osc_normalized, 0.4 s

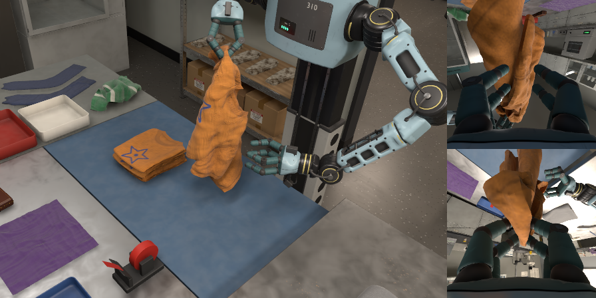R 457 8 522, 36 35 -86, -70 71 -1, 0, tips 18 -10 129, 19 6 127, -19 9 128, -19 -8 129. L 442 131 256, 50 -86 -3, 86 50 0, 38, tips 19 27 131, 19 -27 131, -19 -27 131, -19 27 131. Base. Camera 1217 715 994, -59 -53 -60, -70 71 7

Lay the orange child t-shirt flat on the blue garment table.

[0.000, 0.000, 0.000, 0.000, 0.000, 0.000, 1.00, 0.000, 0.000, 0.000, 0.000, 0.000, 0.000, 0.000, 0.000, 0.000, 0.000, 0.000, 0.000, 0.123, -0.205, -0.003, -0.004, 0.000, -0.003, 0.39, 0.000, -0.013, 0.000, 0.000, 0.006, 0.000, 0.000, 0.014, 0.000, 0.000, -0.011, 0.000, 0.000, 0.000, 0.000]
